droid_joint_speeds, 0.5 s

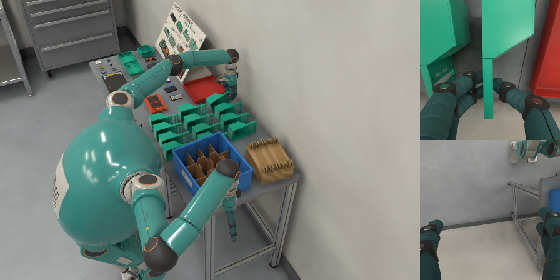R joints 106 124 -54 129 124 -100 -53, 299 -381 1042, -1 0 -100, 0 100 0, 126, tips 0 -75 146, 12 74 147, -12 74 147. L joints 110 62 -99 39 115 -81 -84, 646 440 846, -2 -2 -100, -13 99 -1, 0, tips 0 10 146, 12 -8 147, -12 -7 146. Torso joints 394. Base. Camera -25 -1134 2201, 24 67 -70, 94 -34 0

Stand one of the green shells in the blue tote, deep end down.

[0.00, 0.00, 0.01, 0.00, 0.00, -0.01, 0.00, 0.00, 0.000, 0.000, 0.000, 0.000, 0.000, 0.000, 0.000, 0.000, 0.000, 0.38, 0.18, -0.17, 0.35, -0.11, -0.18, 0.20, 1.00, 0.000, 0.000, 0.000, 0.000, 0.000, 0.000, 0.000, 0.000, 0.000, -0.002, 0.000, 0.000, 0.000]
